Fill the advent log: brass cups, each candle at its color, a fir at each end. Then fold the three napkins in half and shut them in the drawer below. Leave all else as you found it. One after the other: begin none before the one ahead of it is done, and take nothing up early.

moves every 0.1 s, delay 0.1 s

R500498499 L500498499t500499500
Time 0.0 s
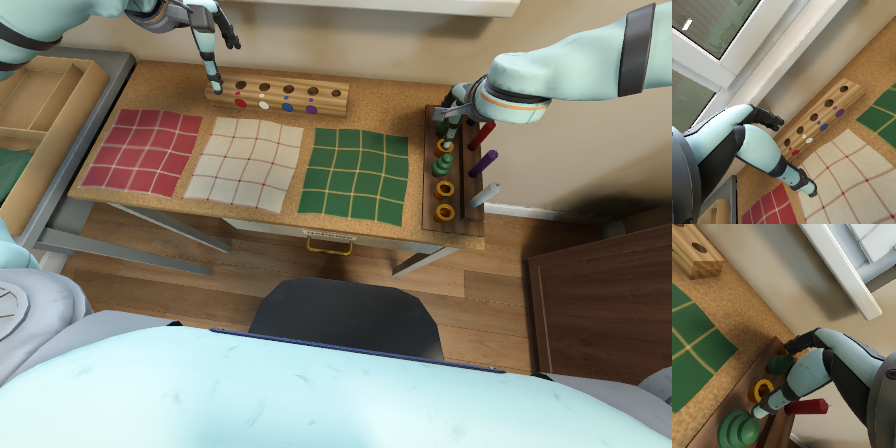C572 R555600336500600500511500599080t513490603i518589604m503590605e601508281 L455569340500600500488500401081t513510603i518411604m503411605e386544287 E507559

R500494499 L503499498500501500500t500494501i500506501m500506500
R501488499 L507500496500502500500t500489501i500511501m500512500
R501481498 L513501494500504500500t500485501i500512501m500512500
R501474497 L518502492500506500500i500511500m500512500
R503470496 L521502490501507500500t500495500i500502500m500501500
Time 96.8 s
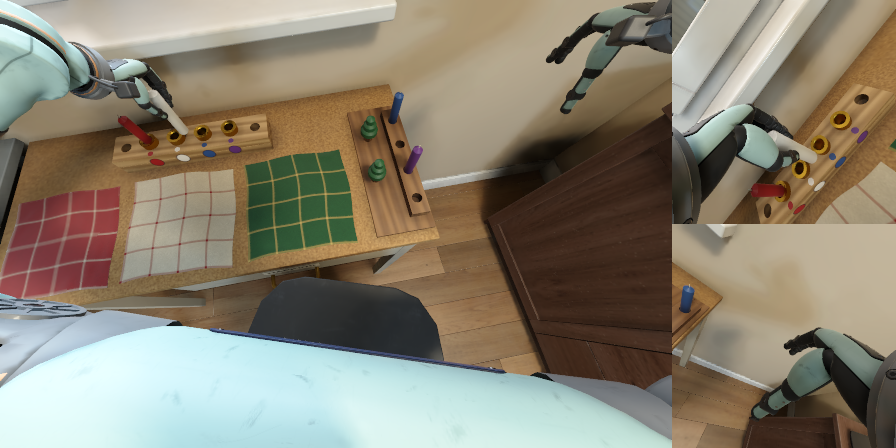C571 R584568329500600500511500599080t513490603i518589604m503590605e624505247 L415587337501600500504500400012t512473604i517447605m503449605e370554255 E507559

L481508505
L489507503
L495505501
L498502500
hold
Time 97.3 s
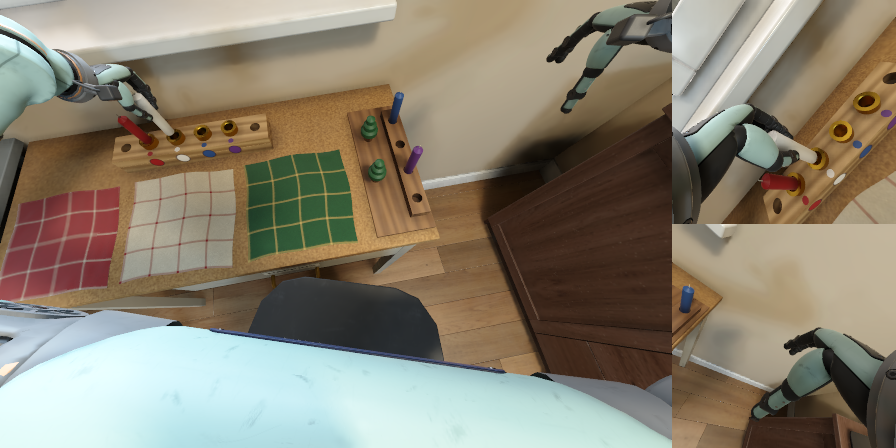C572 R584568329500600500511500599080t513490603i518589604m503590605e624505247 L406591340501600500506500400012t512473604i517447605m503449605e370558252 E507559

hold
hold
hold
L501498498
L502498498
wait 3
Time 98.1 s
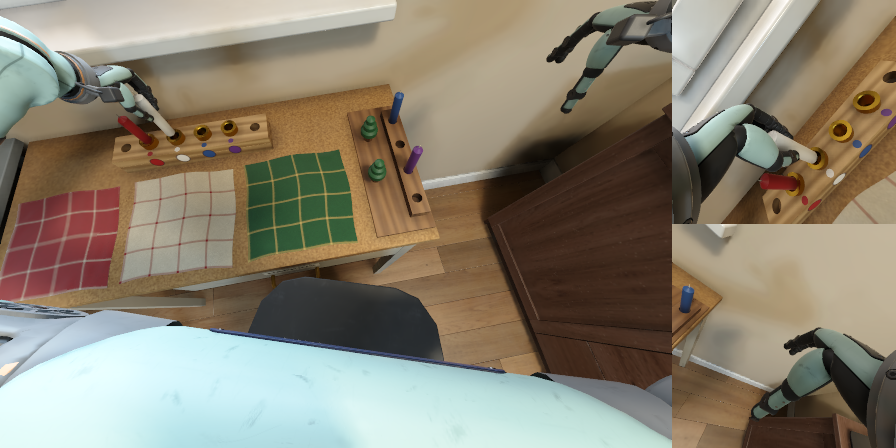C571 R584568329500600500511500599080t513490603i518589604m503590605e624505247 L406592340501600500506500400012t512473604i517447605m503449605e370558252 E507559

L500499499501500500500t502486495
hold
L500500498502500500500
L500501497503500500500
L500501497
L501502498502500499500
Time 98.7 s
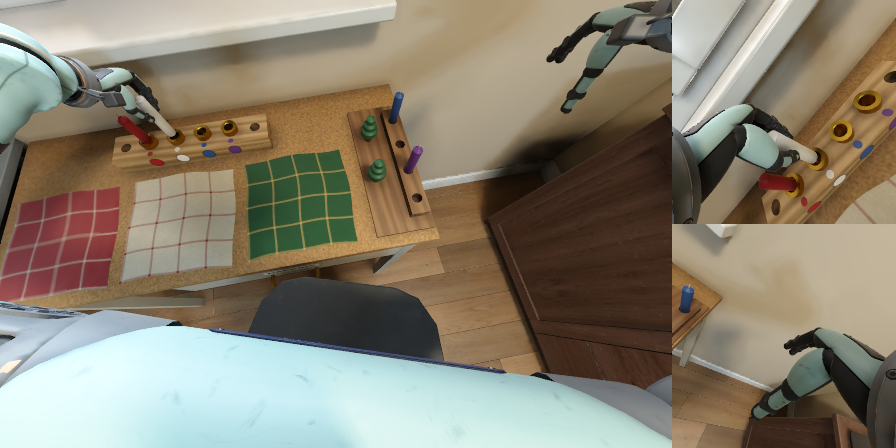C572 R584568329500600500511500599080t513490603i518589604m503590605e624505247 L406592339501600503506503400012t512473604i517447605m503449605e370560251 E507559

L501503499
L500503499
L500503499
L500503498
L500503498
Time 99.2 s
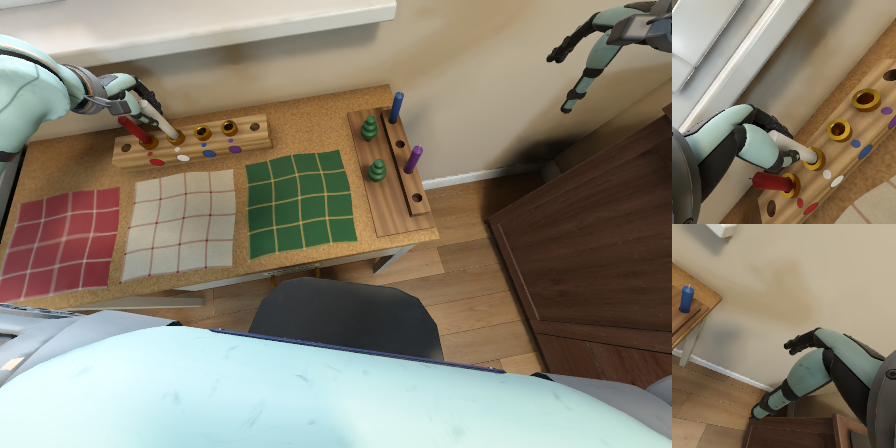C571 R584568329500600500511500599080t513490603i518589604m503590605e624505247 L406595339502600504506504400012t512473604i517447605m503449605e370562250 E507559

L500504499
L500504499
L500503499
L500503499
L500503499
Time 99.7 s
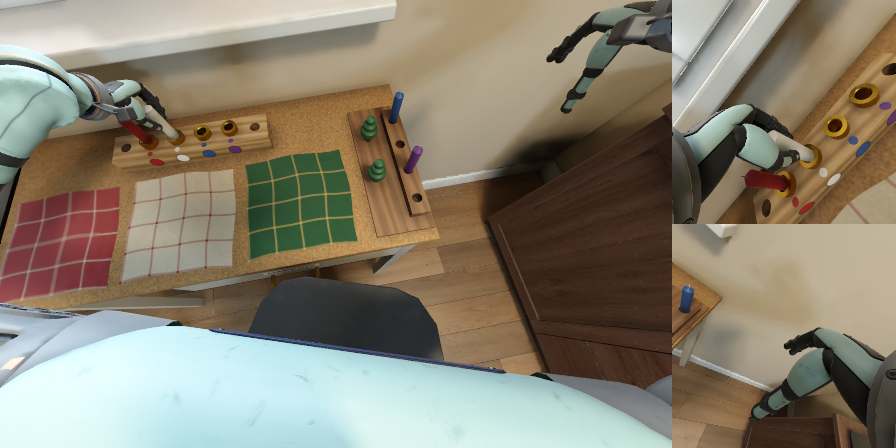C571 R584568329500600500511500599080t513490603i518589604m503590605e624505247 L406598339502600504506504400012t512473604i517447605m503449605e371564249 E507559

L501503499
L501503499e503507502
L500504499
L500504499
L500503498
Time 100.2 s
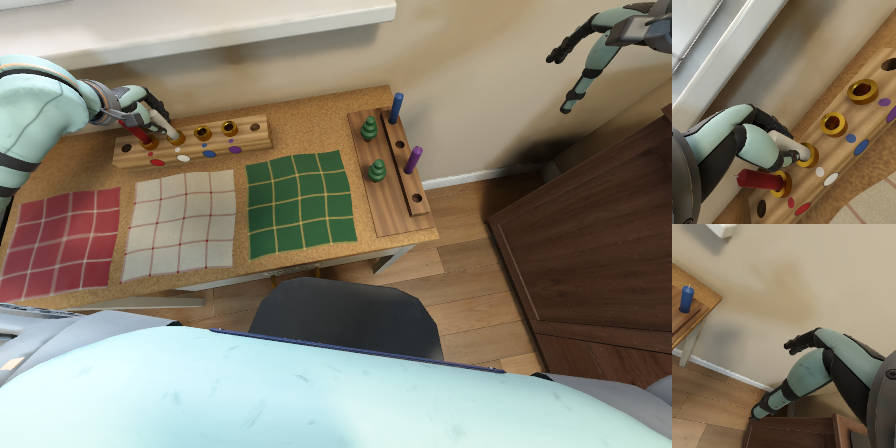C571 R584569329500600500511500599080t513490603i518589604m503590605e624505247 L406601339502600504506504400012t512473604i517447605m503449605e371567249 E507559

hold
L500500499
hold
hold
L500499499
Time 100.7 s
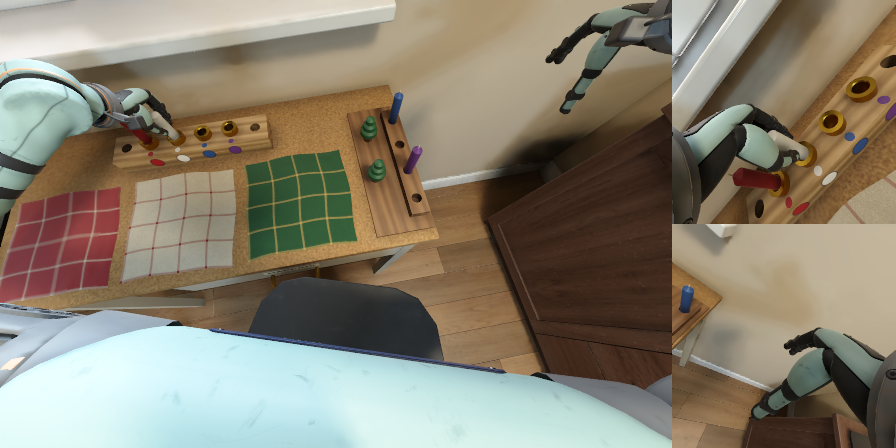C571 R584569329500600500511500599080t513490603i518589604m503590605e624505248 L406602340502600505506504400012t512473604i517447605m503449605e371568249 E507559

hold
hold
hold
L500498499
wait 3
Lt501487496i500510497m500506498
Lt500494499i500505499m500503499
Lt500501500i499500500m500499500
Li500499500
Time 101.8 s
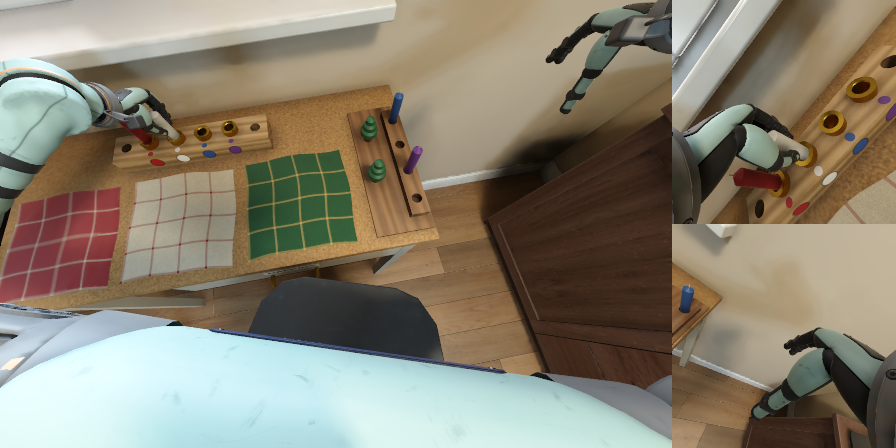C571 R584569329500600500511500599080t513490603i518589604m503590605e624505247 L406601339502600504506504400013t512473604i518447605m503449605e372567249 E507559

L500499499t500501500i500498500m500498500
Lt500501500i500498500m500497500
Lt500503500i500496500m500496500
Lt500510500i500491500m500490500
Lt500511500i500491500m500489500
hold
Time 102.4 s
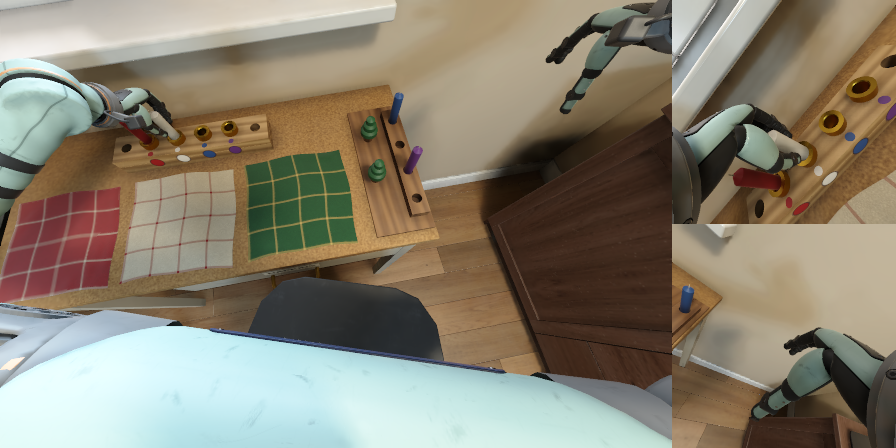C571 R584569329500600500511500599080t513490603i518589604m503590605e624505247 L406602339502600504506504400023t512478604i517442605m503443605e372567249 E507559

hold
hold
hold
Lt501500500
L500500499
hold
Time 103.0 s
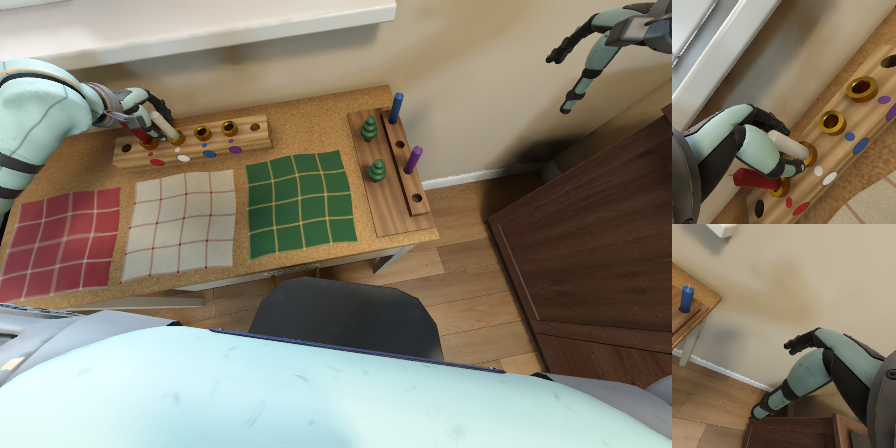C571 R584569329500600500511500599080t513490603i518589604m503590605e624505247 L406602339502600504506504400039t512486604i517435605m503435605e372567249 E507559

hold
hold
L502491499
L504484499
L507478499
L512474500
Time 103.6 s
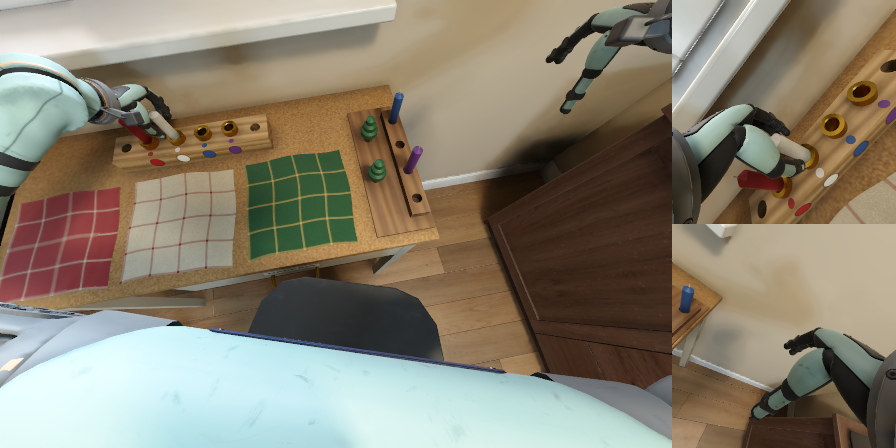C571 R584569329500600500511500599080t513490603i518589604m503590605e624505247 L407599339502600504506504400039t513486604i517435605m503435605e371565249 E507559

L521472501
L531474500499502500500
L538482496499506501500e505490524
L542490491499509501500e507499522
L543495489498511500500e509504522
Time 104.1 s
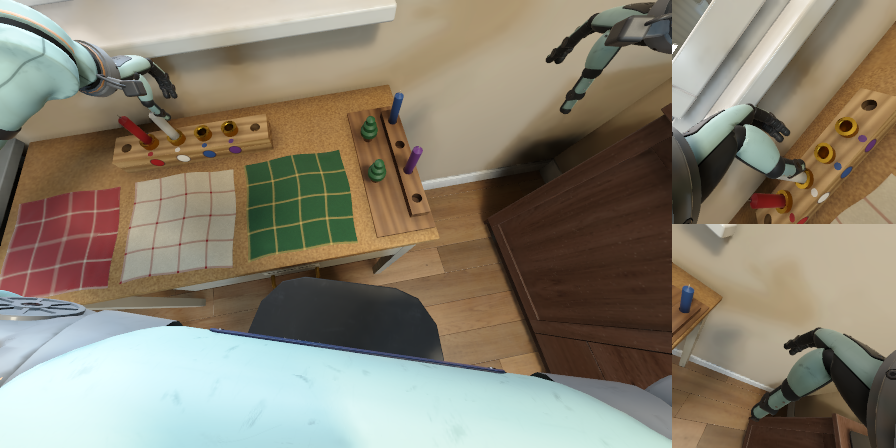C571 R584569329500600500512500599080t513490603i518589604m503590605e624505247 L420586339501600504502504400039t513486604i517435605m503435605e371556259 E507559

L544496489498512500500
L545498492498512500500
L544498495498511500500
L544498500499511499500
L545498505500512499500e528519534
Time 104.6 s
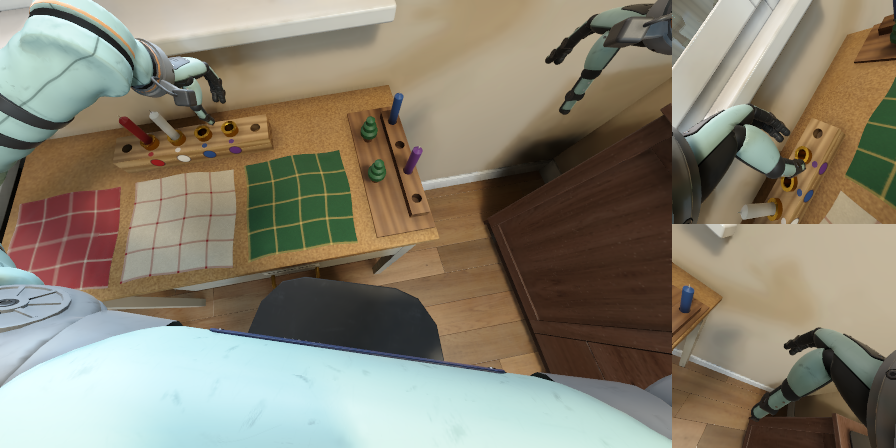C571 R584569329500600500512500599080t513490603i518589604m503590605e624505248 L445586335499600500481500402039t513486604i517435605m503435605e379559274 E507559

L545498508500511499500e532519534
L545498508500511499500
L544498507501511499500
L544499507501511499500
L544498508500511500500
